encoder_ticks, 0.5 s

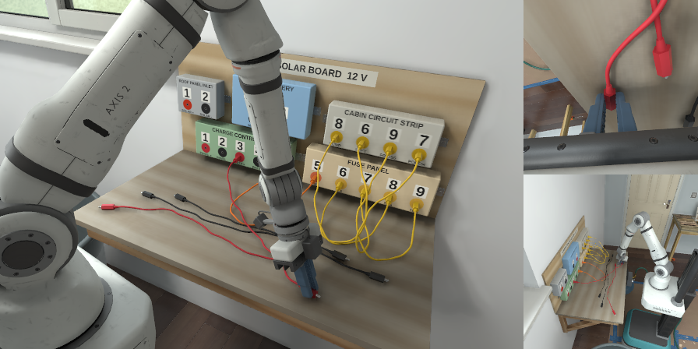R joints 25 35 129 -75 24 140, 414 -264 20, -3 -42 -91, 100 -6 -1, 13. Torso joints 543. Camera -70 -435 547, 75 47 -48, 55 -83 6
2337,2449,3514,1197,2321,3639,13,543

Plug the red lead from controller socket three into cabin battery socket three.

2298,2344,3554,1199,2274,3428,0,543
